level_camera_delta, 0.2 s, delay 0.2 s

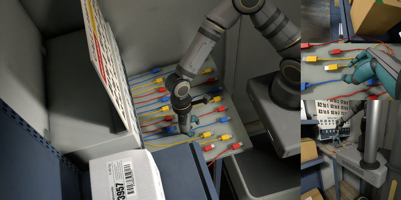R -6 986 488, 40 88 25, -42 42 -81, 14, tips 13 21 105, 12 58 106, 5 37 62. Base. Camera 1883, -14 84 53, 99 17 0

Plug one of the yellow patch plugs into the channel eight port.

R476486506526560495499t500499500i500500500m500499500 B500500500
